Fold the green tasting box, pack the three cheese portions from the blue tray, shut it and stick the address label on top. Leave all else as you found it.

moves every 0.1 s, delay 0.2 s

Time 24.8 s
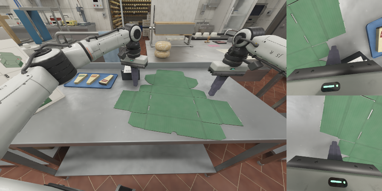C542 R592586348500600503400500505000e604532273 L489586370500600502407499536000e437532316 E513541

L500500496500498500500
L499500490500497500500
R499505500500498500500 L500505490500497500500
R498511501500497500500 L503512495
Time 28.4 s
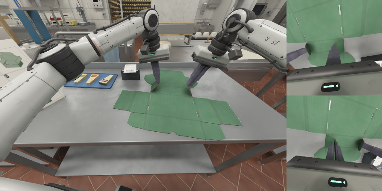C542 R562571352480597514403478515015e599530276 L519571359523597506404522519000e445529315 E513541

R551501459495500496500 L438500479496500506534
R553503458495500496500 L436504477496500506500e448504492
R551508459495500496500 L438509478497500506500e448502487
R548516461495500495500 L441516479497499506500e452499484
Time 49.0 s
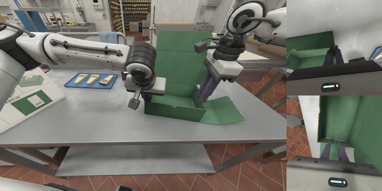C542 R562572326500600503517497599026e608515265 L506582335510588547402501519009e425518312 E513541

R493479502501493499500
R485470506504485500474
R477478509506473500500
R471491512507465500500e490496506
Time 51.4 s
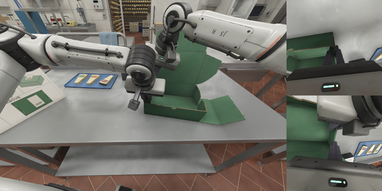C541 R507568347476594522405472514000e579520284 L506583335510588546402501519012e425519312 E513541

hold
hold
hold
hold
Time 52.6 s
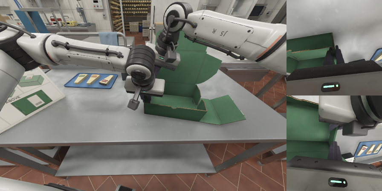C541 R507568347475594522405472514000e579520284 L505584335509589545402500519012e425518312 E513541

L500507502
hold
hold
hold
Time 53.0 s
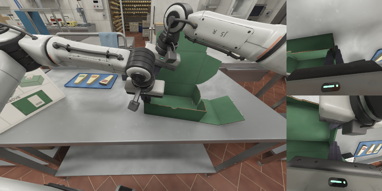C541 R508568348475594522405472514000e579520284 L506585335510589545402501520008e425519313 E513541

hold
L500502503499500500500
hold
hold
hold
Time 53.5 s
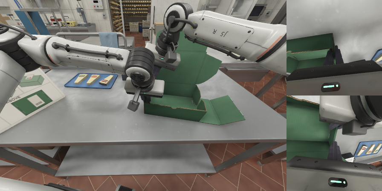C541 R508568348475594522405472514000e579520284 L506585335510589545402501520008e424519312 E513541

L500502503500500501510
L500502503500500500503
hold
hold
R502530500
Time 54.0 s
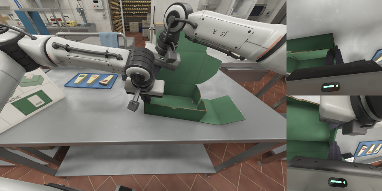C541 R507568348475594522405472514000e579520284 L506585335510589545402502520015e424519312 E513541

L500503502499500501500
hold
hold
hold
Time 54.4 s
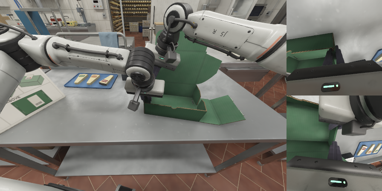C541 R507568347475594522405472514000e579520284 L506585335510589545402501520012e424519312 E513541

hold
R502531500 L499503502500500500494
L499503502500500500494
L499503502499500501494
L499503502499500501495
hold
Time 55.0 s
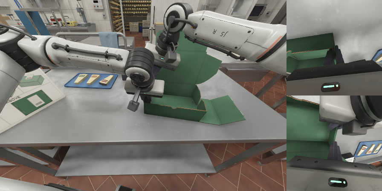C541 R508568348475594522405472514000e579520284 L506585336511589545402502520009e424519312 E513541

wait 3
L500503502499500501503
R502530500
hold
hold
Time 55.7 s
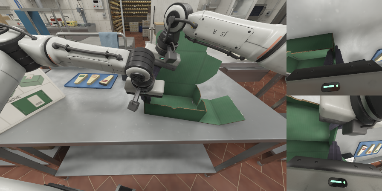C541 R508568347475594522405472514000e579520284 L506585335510589545402501520012e425519312 E513541

hold
hold
hold
R502530500 L500501502500500500488
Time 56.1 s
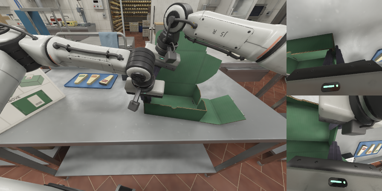C541 R507568347475594522405472514000e579520284 L506585335510589545402501520012e425519312 E513541

hold
hold
hold
hold
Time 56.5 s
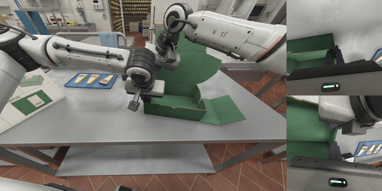C541 R508569347475594522405472514000e579520284 L506585335510589545402501520010e425519312 E513541

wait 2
R507506495 L501500502
R517485490 L502499501499499501500
R536479484 L502499501
R553482482500501498500 L501499499
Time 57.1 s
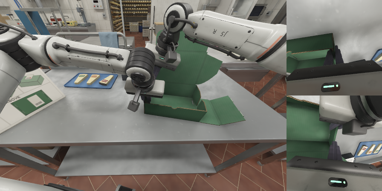C542 R509568345477595520404474514000e581518282 L506585335509589545402500520009e426518311 E513541

R561495482500500497500
R562500484499500497540 L500502501
R562502483499501498540 L500506500
R562503483499501498540 L500509500
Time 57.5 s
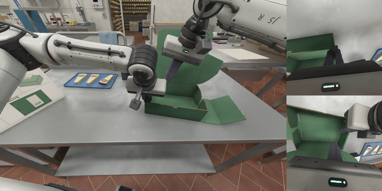C542 R531562338480596521404477514000e600518273 L506584335509589544402500519009e426518311 E513541

R562503483499500497540e536504468 L500509499
R561503484499500497526
R561502485
R562503485499501498500
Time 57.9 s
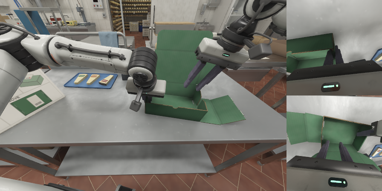C542 R555562331482596520403479515051e613520263 L506585335509589545402500519009e426519312 E513541

R562503484499501497500
R561502484499500497500
R561502485500500497500e516504469
R560505485
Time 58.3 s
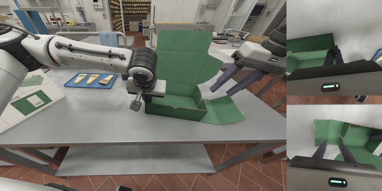C542 R585563323486597520403483516058e626525245 L507585335509589545402500519009e426519312 E513541

R553518486
R542534489
R524549495
R504554500500500502500
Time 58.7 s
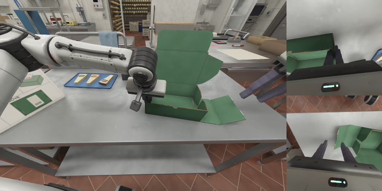C542 R609568317487597520403484516058e632530233 L507585335509589545402500519009e426519312 E513541

R485535504501499505500
R474509506502499508500
R469496507502499509500
R469495506501499511500
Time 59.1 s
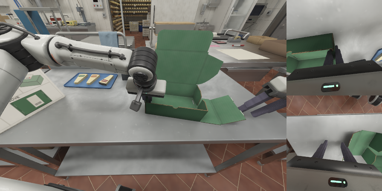C542 R609585316482596521403479514058e633535230 L506585335509589545402500519009e426519312 E513541

R471495505501501516500
R473495504500505522500e501504496
R475494502498508526500e502505493
R475492501496509529500
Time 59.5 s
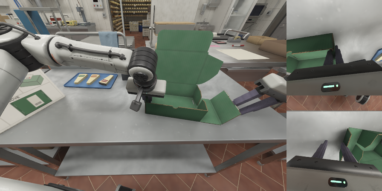C542 R596583319463590523410459515058e633537230 L507585335509589545402500519009e426519312 E513541

R475493500495508531500
R474493501494507531500
R473492501493505527500
R474491502494504521500
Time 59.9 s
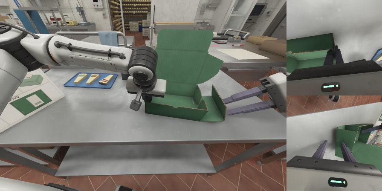C542 R586579319431568525438427528058e634541227 L506584335509589545402500519009e426518312 E513541

R473490504497502511500
R473489505500500502500
R474490506501498496500
R476492506502498492500
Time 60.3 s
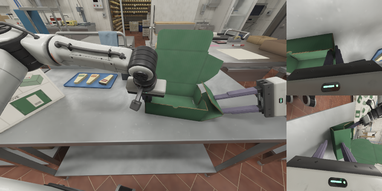C542 R575574320417550526460415536058e633543228 L506584335509589545402500519009e426519312 E513541

R478495506503498488500
R479497507503497484500e494483516
R481501510505494476500
R484503512507492468500
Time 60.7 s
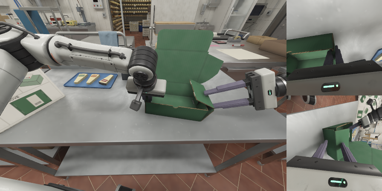C542 R565571323424560526448421532058e632539234 L507585335509589545402500519009e426518312 E513541

R488507507507490463500
R492509501507490461486
R495510499504495462500
R498510500502502466490
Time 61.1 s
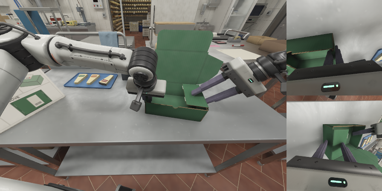C542 R558572326458587525413453516059e625527248 L507585335509589545402500519009e426519312 E513541

R498508500503505475490e476475523
R502507498505504483490
R505507497507503490490
R507508496508502494490
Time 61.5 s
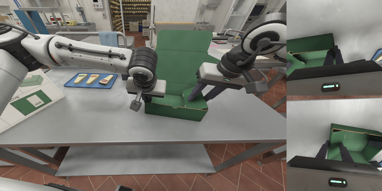C542 R559575326499596529402494517045e616518257 L506585335509589545402500519009e426519312 E513541

R505512497507502495477
R502516498506502495490
R501516499504500498474
R503515498501499501500
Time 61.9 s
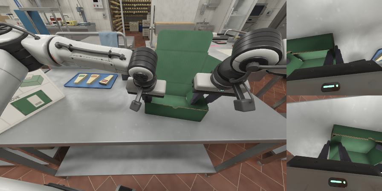C542 R561579324513590541402505521036e616517258 L506585335509589545402500519009e426519312 E513541

R507511498500499503500
R508507499500498504500
R507505499500498503500
hold
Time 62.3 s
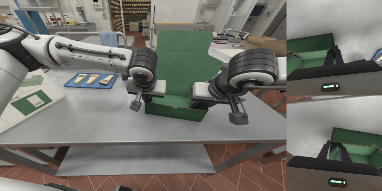C542 R561583324512589545402503521039e618519256 L507585335509589545402500519009e426519312 E513541

hold
R499501501499500500496
hold
hold
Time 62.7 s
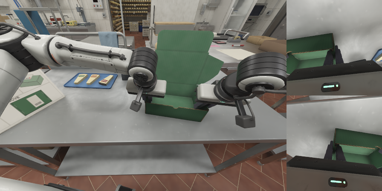C542 R563584323509588546402500519010e621521253 L507585335509589545402501519009e426519312 E513541

L498505500499500501513
L498502500
L498499500
R499500500499499500496 L499493500
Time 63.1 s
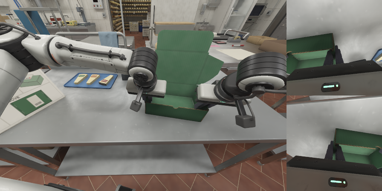C542 R563584323509589546402500520009e621521253 L507585335509589545402500519009e426519312 E513541

R500501500499500500509 L501470504494500501500
L504449507490500502500
R500501500 L515446506488501501500e518478495
L529457504488501499478e530482497
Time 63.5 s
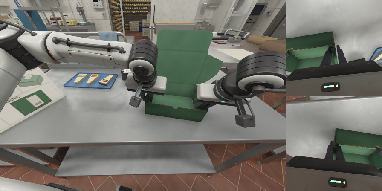C542 R563584323509589545402500519009e620521253 L506579335508590542402500519022e426516311 E513541

R500501500500500500490 L546475502491502496500e540492500
R500500500500499500508 L558492500493502494500e546502502
L563501499494501493500e549507500
L564502500495501492500e548507496
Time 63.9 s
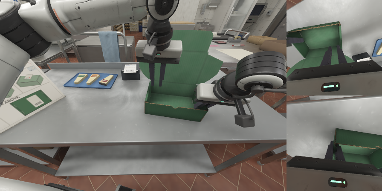C542 R563584323509589545402500519009e620520253 L522560337511596524402506521022e444510310 E513541

L564501500495502492500
R500500500499500500490 L563502500495502492500
R500500500500500500509 L556513500496501493500
L545523500497501494500
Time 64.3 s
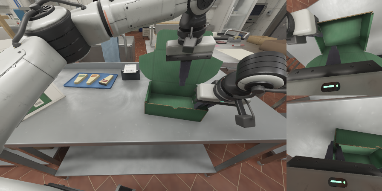C542 R563584323509589545402500519009e620521253 L549561336522597514404518522000e467514306 E513541

L526524501
R500500500500500500510 L509521502
R500500500500500500503 L501520502
L499527502500500500500
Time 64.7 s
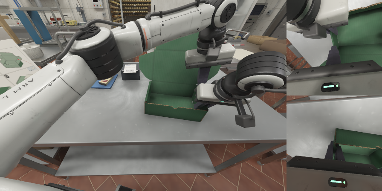C542 R563584323509589545402500519018e620521253 L565568335528596509406525523000e477520304 E513541

L499527502
hold
R503503502499500500495
hold
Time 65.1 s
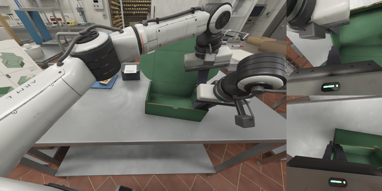C541 R563584324509588546402500519015e621521253 L565569336531594510407528523000e476521306 E513541

hold
hold
R502506502499501499490 L500530502e502507501
R502508502 L500532502
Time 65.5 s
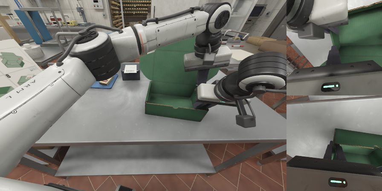C541 R563584324508589546402499518014e621521253 L565569336531594510407529523000e476521306 E513541

R501509502498500499494
R501509502498500499495
R501509502498500499495
R501509502498500499495
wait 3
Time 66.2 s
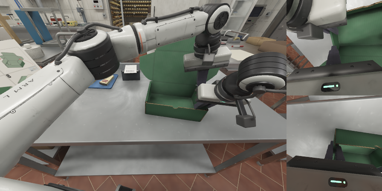C541 R563584324508588546402499519009e622521253 L565569337532594510407529523000e475520306 E513541

hold
R502503503499500500500
hold
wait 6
R502503502499500500510
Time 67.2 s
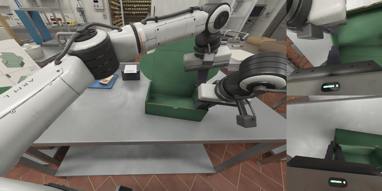C541 R563584324508588546402499519009e622521253 L565569336532594510407529523000e475520306 E513541

R501503502500500501503 L501531502
hold
hold
hold
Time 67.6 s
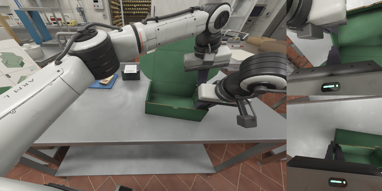C541 R563584324508588546402499519009e622522253 L566569336532594510407529523000e475520306 E513541

hold
hold
R501502503499500500500
hold
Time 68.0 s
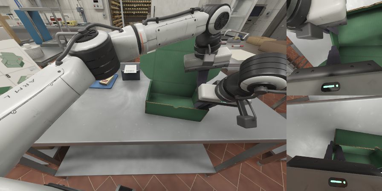C541 R563584323508588546402499519012e622522252 L566569336531594510407529523000e476520306 E513541

hold
hold
R501501501500500500488 L500511503
R501501500 L496494502
R501501499 L480480496501500503500
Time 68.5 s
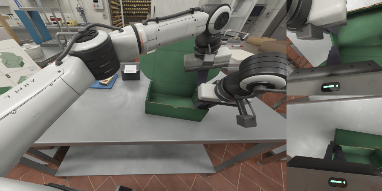C541 R563584324508589546402499519012e622521253 L565569336531595509407528523000e476520305 E513541

L459471489502499503500
L444481491503499506500e452481512
L438493496503500509500e452485509
L436500498502500510500e453490507
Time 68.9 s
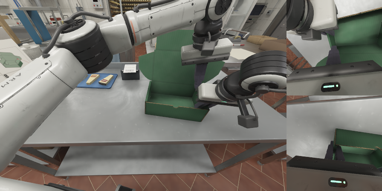C542 R563583323508589546402499519009e621521252 L556562333527596510406524523000e468515307 E513541

R499500499 L434501498502499510500
R498501494 L434501499502499510500
R497501490 L435501500502500509540
R498500492 L435502501502501507540e451499497
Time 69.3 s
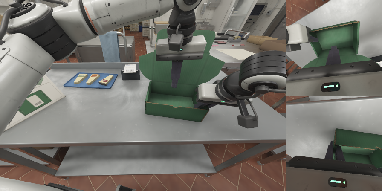C542 R563584322508589545402499519009e621521252 L529560332515598515403511523000e447511310 E513541

L435502503501501505540e446502493
L435502508500502503540e445508491
L438502514500503501540e447512488
L444502526500503501536e457513488
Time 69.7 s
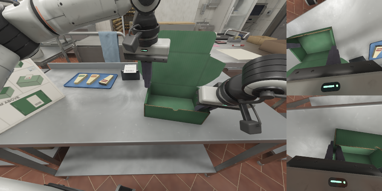C542 R562584319508589545402499519009e622521251 L498560333505598518403501525008e420512308 E513541

L450503537500502501500e470513491
L455504545500502501500e480511494
L459504548501503501500e487509496
L461504550501503500500e494508499
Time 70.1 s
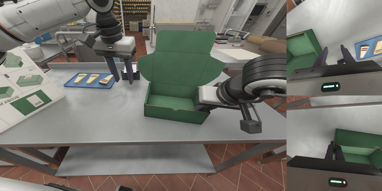C542 R562584320508589545402499519009e622521251 L477561344506598518404501528055e407516304 E513541

L461505550501502500500e498507501
L461509550501502501500e502508503
L462514549502502501500e506506505
L463519549502503500500
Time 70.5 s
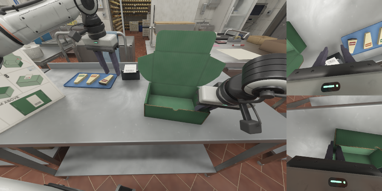C542 R562584319508589545402499519009e622521251 L460563365507598518405501532055e403520304 E513541

L466519545
L479513528502501501500
hold
hold
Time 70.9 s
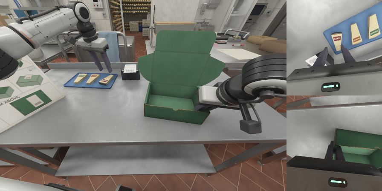C542 R562584319508589545402499519009e622521251 L443570385508598518407501536055e408523307 E513541

hold
hold
hold
hold
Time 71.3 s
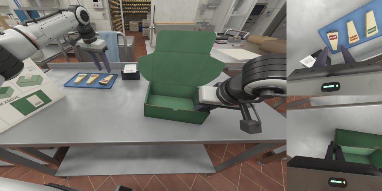C542 R562584320508589545402499519009e622521251 L442571388507598519407500536055e409524307 E513541

L501498499
hold
hold
hold
R500500500500500500508 L499517499
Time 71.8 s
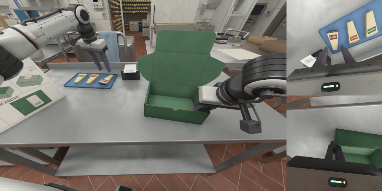C542 R562584320508589545402499519009e622521251 L442570387507598520407500536055e409523307 E513541

L499532498
L498535499
L500527500500500499497
L500519500500500500496
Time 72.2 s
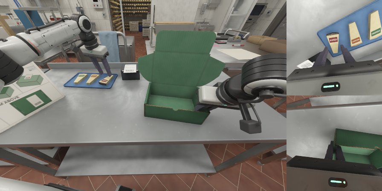C542 R562584319508589545402499519009e622521251 L442581387507598520407500536055e406528307 E513541

L500513500
hold
L500502500500500499497
hold
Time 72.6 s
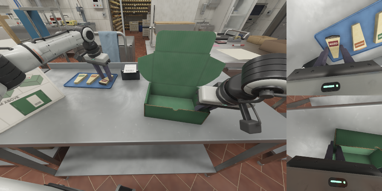C542 R562584319508589545402499519010e621521251 L442587387507598520407500536051e405531307 E513541

L500500499500500500497
hold
L500499500500500500497
hold
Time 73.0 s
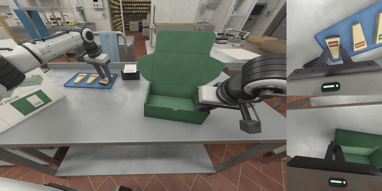C542 R562584320508589545402499519010e621521251 L442587387508598520407500536045e404531307 E513541

R500500500500500501521 L500498500
L500491500
L501480499e503487500
L504460496
